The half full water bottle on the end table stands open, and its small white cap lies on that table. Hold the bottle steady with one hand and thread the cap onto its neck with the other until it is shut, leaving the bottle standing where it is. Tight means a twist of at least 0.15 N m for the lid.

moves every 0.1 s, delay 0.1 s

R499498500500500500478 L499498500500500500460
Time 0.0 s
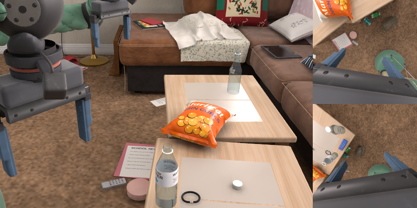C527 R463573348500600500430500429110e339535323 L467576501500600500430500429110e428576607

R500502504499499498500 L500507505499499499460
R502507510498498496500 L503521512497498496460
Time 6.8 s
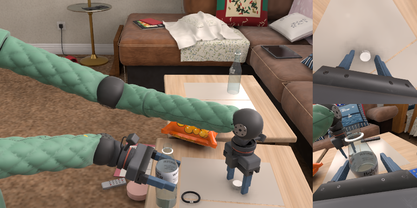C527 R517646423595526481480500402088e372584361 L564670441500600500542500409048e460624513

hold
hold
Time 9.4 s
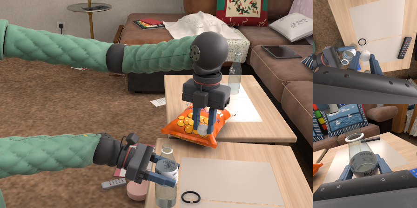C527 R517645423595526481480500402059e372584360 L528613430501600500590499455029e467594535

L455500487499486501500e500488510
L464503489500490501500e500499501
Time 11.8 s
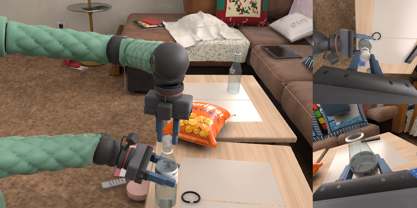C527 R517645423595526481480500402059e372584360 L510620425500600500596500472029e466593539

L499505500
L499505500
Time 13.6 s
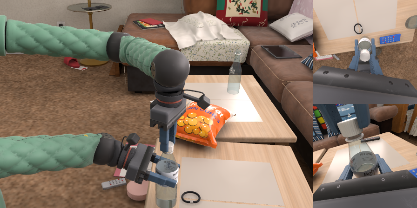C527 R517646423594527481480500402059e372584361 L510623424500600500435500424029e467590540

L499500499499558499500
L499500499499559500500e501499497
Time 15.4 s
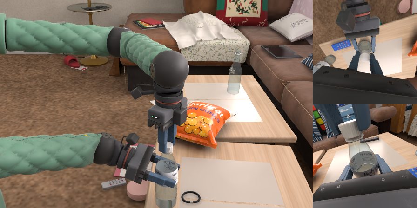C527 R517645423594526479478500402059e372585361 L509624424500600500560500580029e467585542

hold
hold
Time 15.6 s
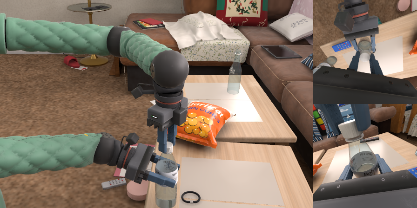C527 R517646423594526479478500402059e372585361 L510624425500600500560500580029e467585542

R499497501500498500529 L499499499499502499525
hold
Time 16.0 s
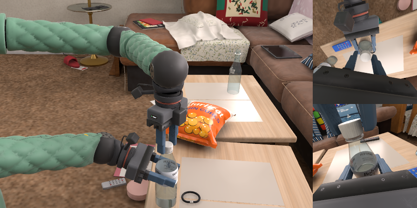C527 R517645423594526480479500402080e372584361 L509624424500600500561500579054e467585542

L499497500
hold
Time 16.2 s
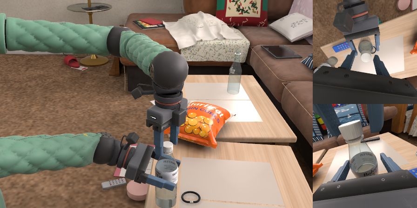C527 R517645423594526480479500402088e372584361 L509624424500600500562500579054e467585542

R494498501 L499494501
R485497503 L499488500
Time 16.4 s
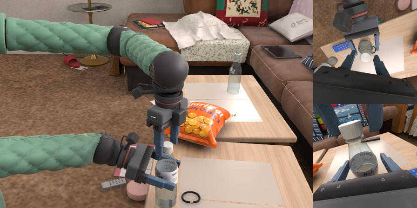C527 R516645423595526480480500402088e372584360 L509624424500600500562500579054e467585542

R474496505e494501489 L499479500
R464495507e492498485 L499472500
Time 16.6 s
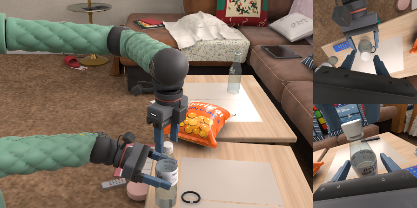C527 R511645424595526480480500402088e370584357 L509620424500600500562500579054e467584542

R459493508e490497482 L499468500
R457491509e491497484 L499465500
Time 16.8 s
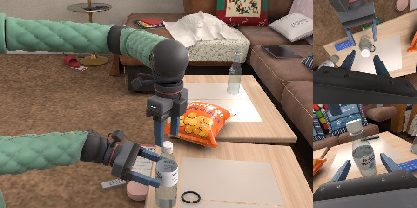C527 R503644426595526481480500402088e368582353 L509614424500600500562500579054e467582541

R461491508e491497485 L499469500
R465490507e492497487 L499471500
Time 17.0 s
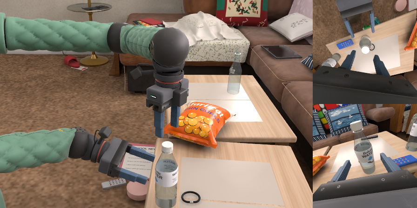C527 R495642427595526481480500402088e366580349 L509607424500600500562500579054e468580540

R475493505e496500494 L499480500
R488496502 L499489500
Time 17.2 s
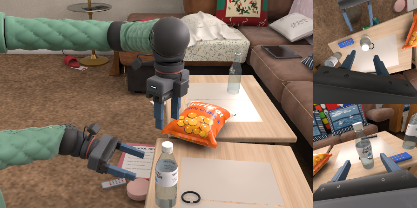C527 R489641429595526481480500402088e365579347 L509603424500600500562500579054e468579539

hold
hold
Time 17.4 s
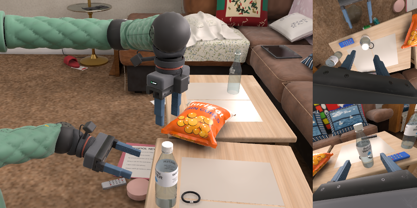C527 R488641429595526480480500402088e365579347 L509603424500600500562500579054e468578539

hold
hold
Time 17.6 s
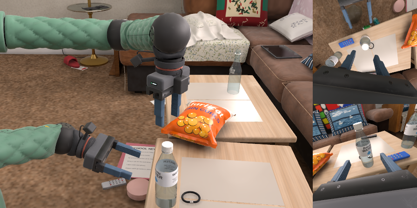C527 R488641429595526480480500402088e365579347 L509603424500600500562500579054e468578539

hold
hold
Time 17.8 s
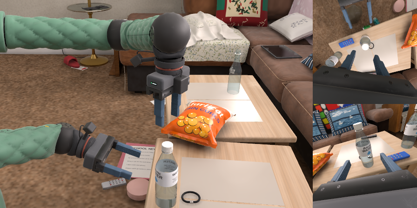C527 R488641429595526480480500402088e365579347 L509603424500600500562500579054e468578539

hold
hold
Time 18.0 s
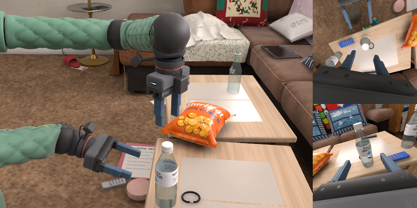C527 R488641429595526480480500402088e365579347 L509603424500600500562500579054e468578539

hold
hold
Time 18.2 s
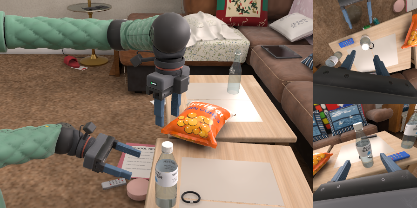C527 R488641429595526480480500402088e365579347 L509603424500600500562500579054e468578539

done
